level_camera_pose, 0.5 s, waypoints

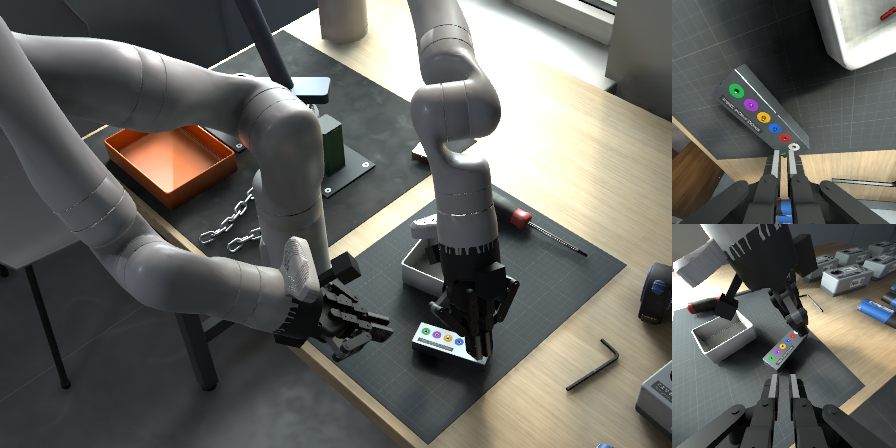R -24 893 702, 76 62 19, 22 3 -98, 11. L 114 934 704, 8 91 -40, 89 12 44, 6. Camera 981, -6 71 71, 100 8 0
R494723426576562519522503402011 L529733426508591460589512544006

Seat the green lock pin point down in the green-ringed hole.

R494723425 L529734426508591459589512544007
